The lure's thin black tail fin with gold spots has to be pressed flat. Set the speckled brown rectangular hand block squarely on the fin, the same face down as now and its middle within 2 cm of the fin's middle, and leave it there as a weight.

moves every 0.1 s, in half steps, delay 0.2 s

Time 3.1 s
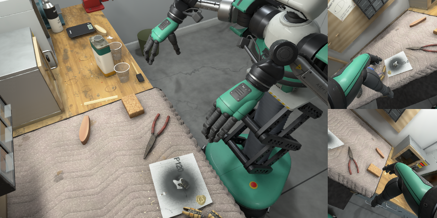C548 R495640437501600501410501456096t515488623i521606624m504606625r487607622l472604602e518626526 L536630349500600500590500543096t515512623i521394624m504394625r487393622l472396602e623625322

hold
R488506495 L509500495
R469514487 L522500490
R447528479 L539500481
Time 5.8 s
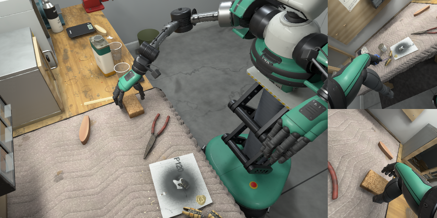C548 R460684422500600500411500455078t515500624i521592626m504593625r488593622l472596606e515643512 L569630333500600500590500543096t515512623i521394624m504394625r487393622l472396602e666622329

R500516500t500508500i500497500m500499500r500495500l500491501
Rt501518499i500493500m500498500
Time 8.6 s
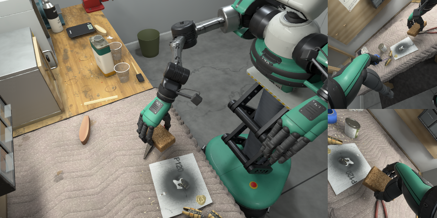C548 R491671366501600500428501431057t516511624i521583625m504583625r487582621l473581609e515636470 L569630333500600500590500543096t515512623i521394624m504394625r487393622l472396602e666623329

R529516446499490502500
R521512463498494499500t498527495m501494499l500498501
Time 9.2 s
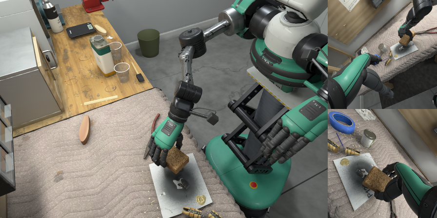C548 R500675351501600500433501425057t515511624i521583625m504583625r487582622l473582609e523637454 L569630333500600500590500543096t515512623i521394624m504394625r487393622l472396602e666623329

hold
R508502491e503490490
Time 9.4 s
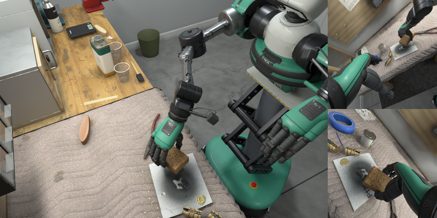C548 R500675351500600500433500425057t515511624i521583625m504583625r487582622l473582609e523637454 L569630334500600500590500543096t515512623i521394624m504394625r487393622l472396602e666623329

R519508471e513480475
R531514450e527474455
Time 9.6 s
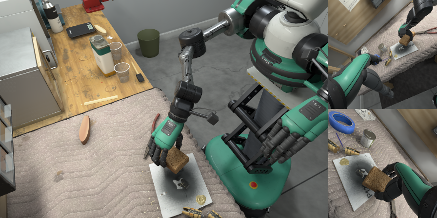C548 R500675351500600500433500425057t515511624i521583625m504583625r487582622l472582609e523637455 L569630333500600500590500543096t515512623i521394624m504394625r487393622l472396602e666623329

R539520438e542476441
R537526440e547488440
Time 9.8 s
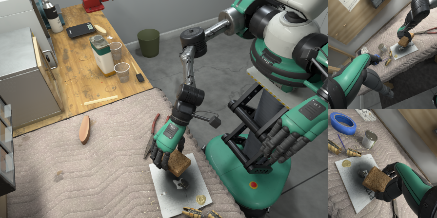C548 R502676348501600500433500425057t515511624i521583625m504583625r487583622l472582609e524635453 L569630334500600500590500543096t515512623i521394624m504394625r487393622l472396602e666623329

R531532450500500503500
R520536467
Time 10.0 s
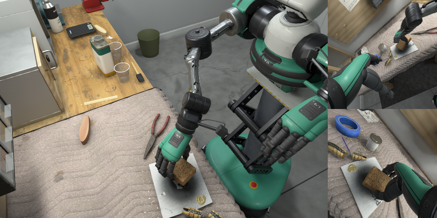C548 R506678341501600500433501425057t515511624i521583625m504583625r487583622l472582609e528633447 L569630333500600500590500543096t515512623i521394624m504394625r487393622l472396602e666623329

R510536482
R502532494
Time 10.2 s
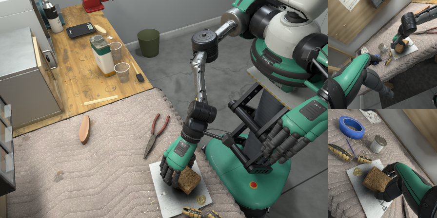C548 R509682337500600500433500425057t515511624i521583625m504583625r487583622l472582609e533633441 L570630333500600500590500543096t515512623i521394624m504394625r487393622l472396602e666622329

R501522498
R500512500
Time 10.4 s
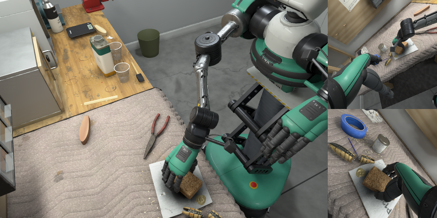C548 R510686335500600500433500425057t515511624i521583625m504583625r487583622l472582609e536634439 L569630333500600500590500543096t515512623i521394624m504394625r487393622l472396602e666622329

hold
hold
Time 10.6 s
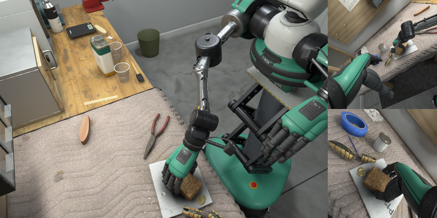C548 R510687335499600500433500425057t515511624i521583625m504583625r487582622l472582609e536636439 L569630334500600500590500543096t515512623i521394624m504394625r487393622l472396602e666622329

hold
hold
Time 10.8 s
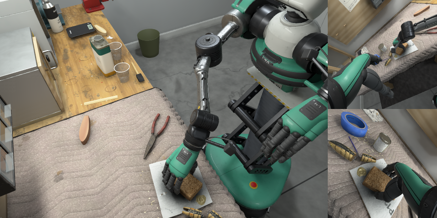C548 R510687335499600500433499425057t515511624i521583625m504583625r487583622l472582609e536636439 L570630334500600500590500543096t515512623i521394624m504394625r487393622l472396602e666622329

hold
R500506500t500521497i499490499m500495499r500497500
R500508500t500507500i500497500m500498500r500499500l500499500
Rt500499500i500501500m500501500r500501500l500501500
R500504500t500499500l500502500
R502494501t500499500i500502500m500502500r500502500
R502478501t500498500i500502500m500503500r500503500l500503500
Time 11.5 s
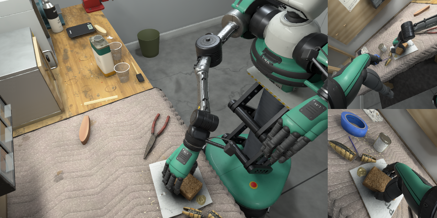C548 R510687335499600500433499425059t515510624i521583625m504583625r487583622l472582609e537636439 L570630334500600500590500543096t515512623i521394624m504394625r487393622l472396602e666622329

R500458503t500494500i500506500m500506500r500506500l500507500
R502444507t500489500i500510500m500511500r500511500l500509499
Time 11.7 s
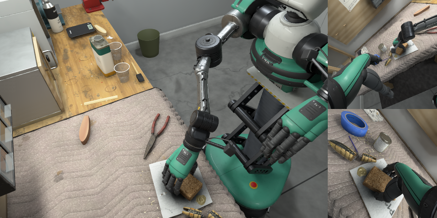C548 R510688335499600500433500425061t515509624i521585625m504584625r487584622l472584609e536636439 L569630333500600500590500543096t515512623i521394624m504394625r487393622l472396602e666622329

R504426514t500486500i500514500m500515500r500514500l500511497e480462515
R507418519t500489500i500511500r500511500l500510496e476448522
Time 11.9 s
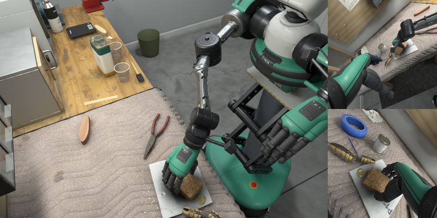C548 R510684335499600500433500425065t515507624i521587625m504587625r487586622l472587609e536634439 L569630333500600500590500543096t515512623i521394624m504394625r487393622l472396602e666622329

R508422525m500506500r500507500e475448526
R511434530
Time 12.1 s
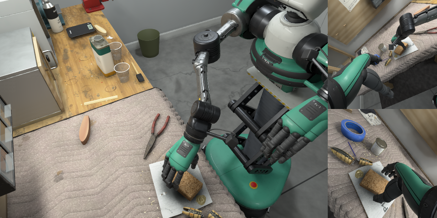C548 R510677336499600500433499425082t515499625i521595625m504595625r487595622l472593608e534631440 L569630333500600500590500543096t515512623i521394624m504394625r487393622l472396602e666623329

R512454529
R509468523e482478527
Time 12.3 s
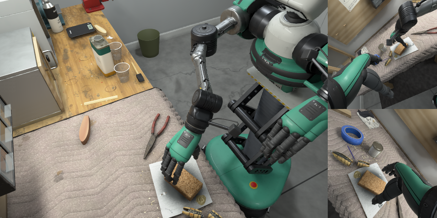C548 R511669339499600500433499426094t514493624i521601625m504601625r487601622l472599605e531625443 L569630333500600500590500543096t515512623i521394624m504394625r487393622l472396602e666622329

R504484514e491482514
hold
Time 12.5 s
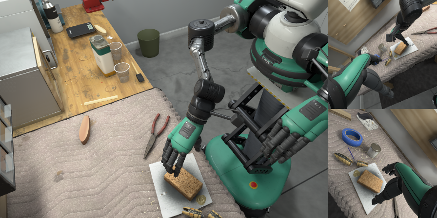C548 R512664342499600500433499426094t514492624i521601625m504601625r487602622l472601604e529623446 L569630334500600500590500543096t515512623i521394624m504394625r487393622l472396602e666622329

hold
hold
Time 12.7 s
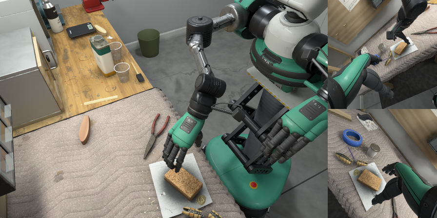C548 R512662344499600500433499426094t514492624i521601625m504601625r487602622l472601604e527621448 L569630334500600500590500543096t515512623i521394624m504394625r487393622l472396602e666623329

hold
hold
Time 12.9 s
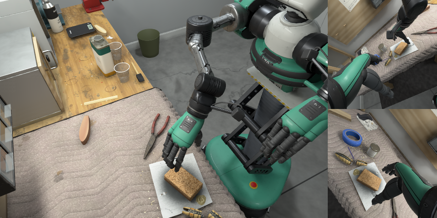C548 R512662344499600500433500426094t514492624i521601625m504601625r487602622l472601604e528621448 L569630333500600500590500543096t515512623i521394624m504394625r487393622l472396602e666622329

hold
hold
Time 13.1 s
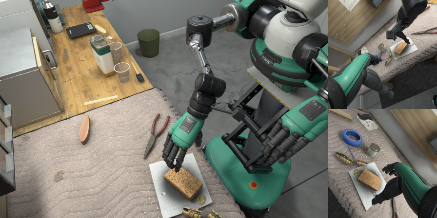C548 R512662344499600500433500425094t514492624i521601625m504601625r487602622l472601604e528621448 L569630333500600500590500543096t515512623i521394624m504394625r487393622l472396602e666622329

hold
hold
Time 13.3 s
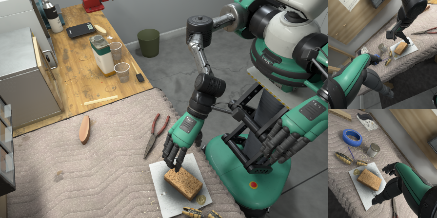C548 R512662344499600500433500425094t514492624i521601625m504601625r487602622l472601604e528621448 L569630333500600500590500543096t515512623i521394624m504394625r487393622l472396602e666622329

hold
hold
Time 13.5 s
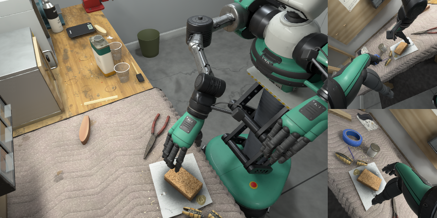C548 R512662344499600500433500425094t514492624i521601625m504601625r487602622l472601604e528621448 L569630333500600500590500543096t515512623i521394624m504394625r487393622l472396602e666622329

hold
hold
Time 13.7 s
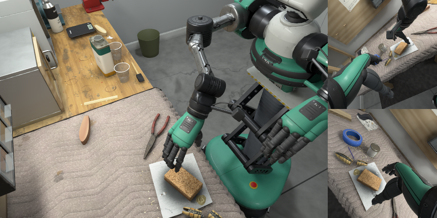C548 R512662344499600500433500425094t514492624i521601625m504601625r487602622l472601604e528621448 L569630333500600500590500543096t515512623i521394624m504394625r487393622l472396602e666622329

done
